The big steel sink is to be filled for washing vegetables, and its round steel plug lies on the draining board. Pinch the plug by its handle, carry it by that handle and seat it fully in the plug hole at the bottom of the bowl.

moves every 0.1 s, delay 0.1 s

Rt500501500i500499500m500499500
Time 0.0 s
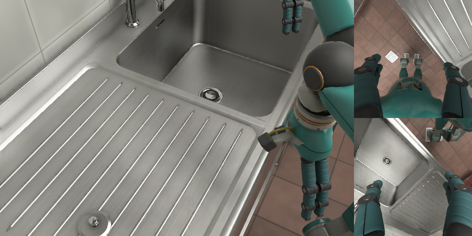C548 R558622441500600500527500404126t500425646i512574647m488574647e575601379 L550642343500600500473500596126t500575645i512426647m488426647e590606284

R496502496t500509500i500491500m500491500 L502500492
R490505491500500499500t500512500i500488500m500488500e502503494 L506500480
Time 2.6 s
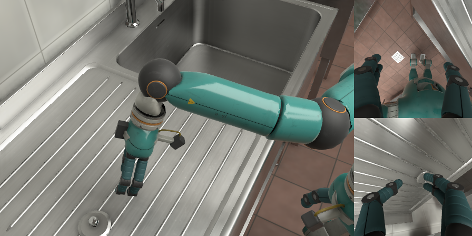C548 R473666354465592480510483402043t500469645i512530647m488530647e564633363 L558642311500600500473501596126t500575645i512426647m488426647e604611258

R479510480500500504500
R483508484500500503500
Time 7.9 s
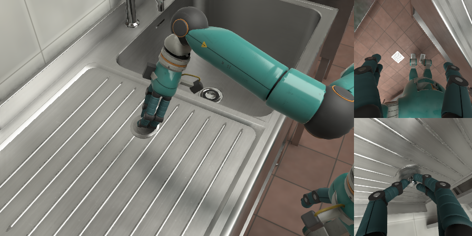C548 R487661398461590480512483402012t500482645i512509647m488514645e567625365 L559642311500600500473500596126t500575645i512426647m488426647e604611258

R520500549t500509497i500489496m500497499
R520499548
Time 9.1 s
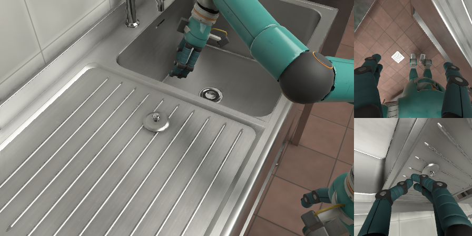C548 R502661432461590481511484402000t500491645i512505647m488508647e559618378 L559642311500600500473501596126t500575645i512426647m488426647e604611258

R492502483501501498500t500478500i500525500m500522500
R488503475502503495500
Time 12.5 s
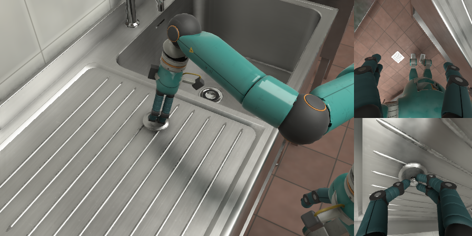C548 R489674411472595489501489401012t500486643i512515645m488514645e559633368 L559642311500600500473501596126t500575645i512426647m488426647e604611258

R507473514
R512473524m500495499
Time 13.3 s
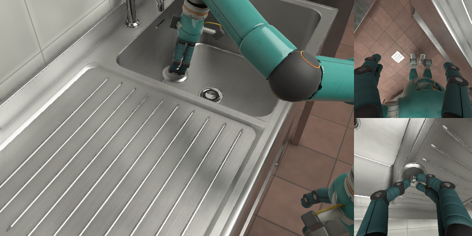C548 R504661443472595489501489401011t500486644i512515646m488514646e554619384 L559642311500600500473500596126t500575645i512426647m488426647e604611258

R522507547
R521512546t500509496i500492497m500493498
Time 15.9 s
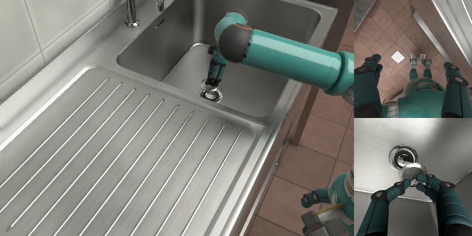C548 R532732500473596489501489401011t500486644i512515646m488514646e538646440 L559642311500600500473501596126t500575645i512426647m488426647e604611258

R505522511
R504521509
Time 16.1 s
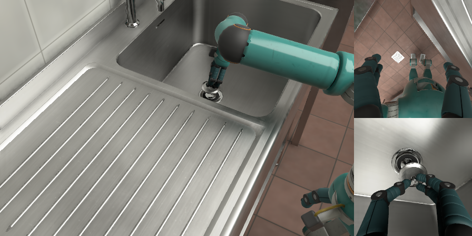C548 R533737503473596489501489401011t500486644i512515646m488514646e538649443 L559642311500600500473501596126t500575645i512426647m488426647e604611258

R503519506
R502516504
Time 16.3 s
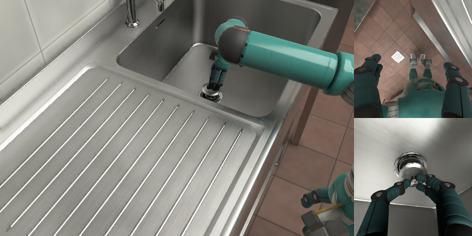C548 R534741504473596489501489401011t500486644i512515646m488514646e539652446 L559642311500600500473500596126t500575645i512426647m488426647e604611258

R501512502
R501510500
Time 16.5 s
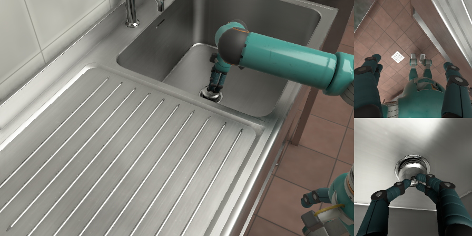C548 R534744505473596489501489401011t500486644i512515646m488514646e539653447 L559642311500600500473500596126t500575645i512426647m488426647e604611258

R500508500
R500507500
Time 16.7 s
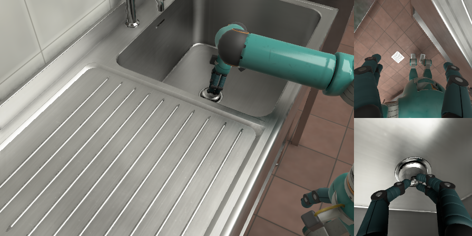C548 R534746505473596489501489401011t500486644i512515646m488514646e539655447 L559642311500600500473501596126t500575645i512426647m488426647e604611258

R500507500
R501506500
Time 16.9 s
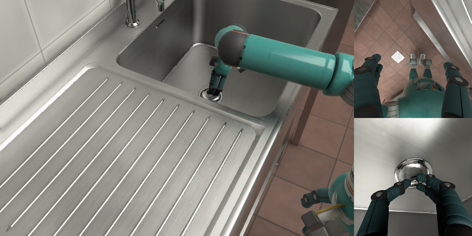C548 R534747505473596489501489401010t500487644i512515646m488514646e539655448 L559642311500600500473500596126t500575645i512426647m488426647e604611258

R500506499
hold
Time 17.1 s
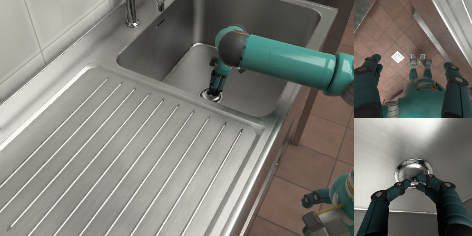C548 R534748505472596489501489401010t500487644i512515645m488514646e539656448 L559642311500600500473500596126t500575645i512426647m488426647e604611258

hold
R500504500t500504498i500496499m500496499
Rt500501500i500500501m500499500
R500503499t500499500i500501500m500502500
R500502499t500497500i500503500m500503500
Rt500496500i500505500m500504500
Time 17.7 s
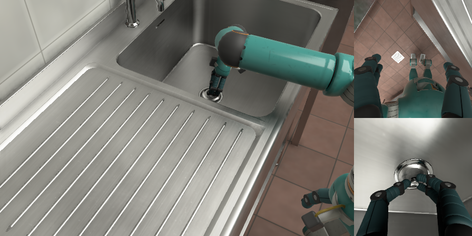C548 R534748505473596489501489401013t500485644i512516645m488516646e539656448 L559642311500600500473501596126t500575645i512426647m488426647e604611258

R500501500t500490501i500510501m500509500
R500500500t500478501i500521501m500517500
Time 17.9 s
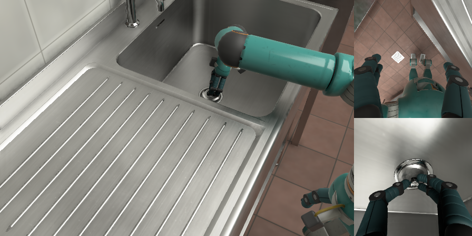C548 R534748505473596489501489401018t500484643i512518645m488519646e539656448 L559642311500600500473501596126t500575645i512426647m488426647e604611258

R500498500t500466501i500533500m500523500
R500494500t500464500i500522500m500519500e501491501
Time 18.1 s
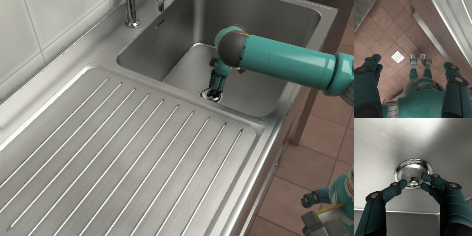C548 R534747505473596489501489401046t500469644i512534646m488531647e539655447 L559642311500600500473500596126t500575645i512426647m488426647e604611258

R500489500t500472499i500510500e501488500
R501481500t500496500i500500501e500488497
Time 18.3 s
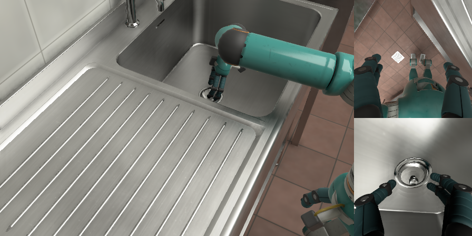C548 R534745505473596489501489401078t500447644i512545646m488541647e539653447 L559642311500600500473501596126t500575645i512426647m488426647e604611258

R500474500t500508501i500498501e499487493
R500467500
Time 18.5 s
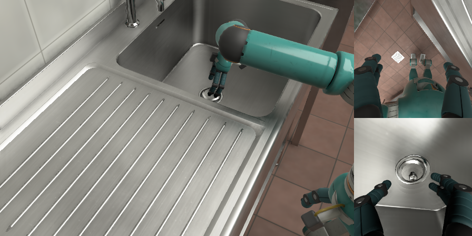C548 R534739505473596489501489401077t500449645i512544647m488542647e539650446 L559642311500600500473501596126t500575645i512426647m488426647e604611258

R500462499
R500459499
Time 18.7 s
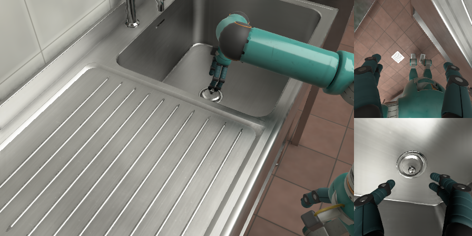C548 R534731505473596489501489401071t500454645i512543647m488542647e539645444 L559642311500600500473501596126t500575645i512426647m488426647e604611258

R500458500
R499460500t500501500
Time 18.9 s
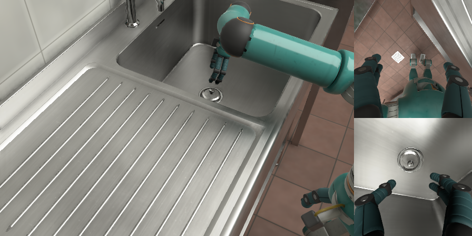C548 R534721505473596489501489401071t500455645i512543647m488542647e539641442 L559642311500600500473501596126t500575645i512426647m488426647e604611258

R499464500
R500469500
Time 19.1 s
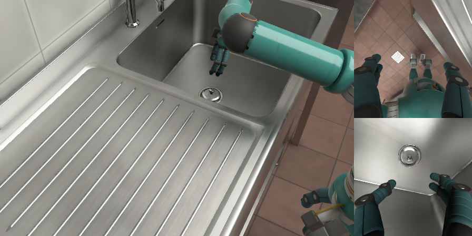C548 R534713505473596489501489401070t500455645i512543647m488542647e540637440 L559642311500600500473501596126t500575645i512426647m488426647e604611258

R500474500
R499479500
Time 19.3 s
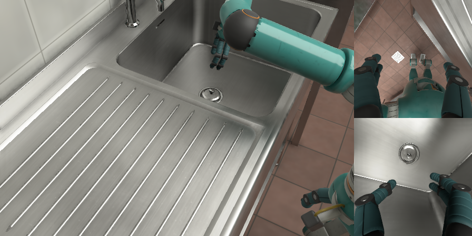C548 R534707505473596489501489401070t500456645i512543647m488542647e540635439 L559642311500600500473501596126t500575645i512426647m488426647e604611258

R499484500
R500491500
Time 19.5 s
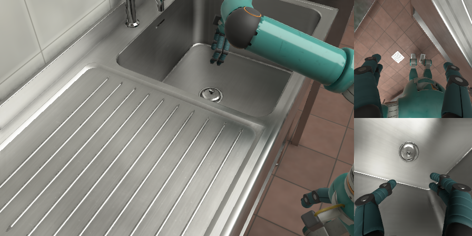C548 R534703505473596489501489401070t500456645i512543647m488542647e541633439 L559642311500600500473501596126t500575645i512426647m488426647e604611258

hold
R500500500
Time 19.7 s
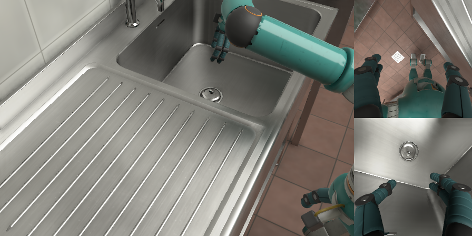C548 R534702505473596489501489401070t500456645i512543647m488542647e541633439 L559642311500600500473501596126t500575645i512426647m488426647e604611258

hold
hold
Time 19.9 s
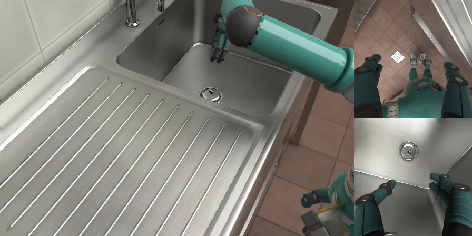C548 R534703505473596489501489401070t500456645i512543647m488542647e541633439 L559642311500600500473501596126t500575645i512426647m488426647e604611258

hold
hold
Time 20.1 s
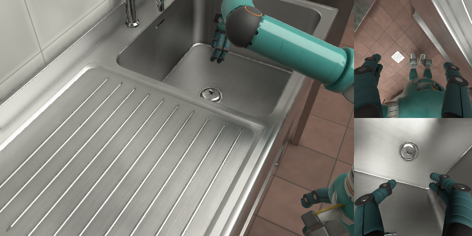C548 R534703505473596489501489401070t500456645i512543647m488542647e541633439 L559642311500600500473501596126t500575645i512426647m488426647e604611258

hold
hold
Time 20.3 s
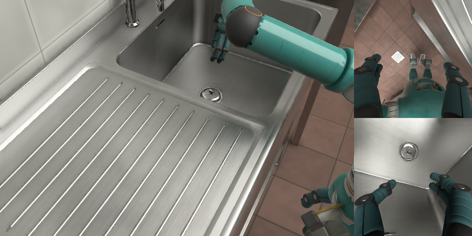C548 R534703505473596489501489401070t500456645i512543647m488542647e541633439 L559642311500600500473501596126t500575645i512426647m488426647e604611258

hold
hold
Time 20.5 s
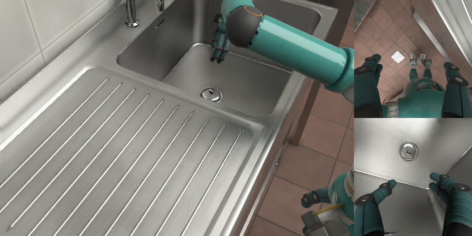C548 R534703505473596489501489401070t500456645i512543647m488542647e541633439 L559642311500600500473501596126t500575645i512426647m488426647e604611258

done
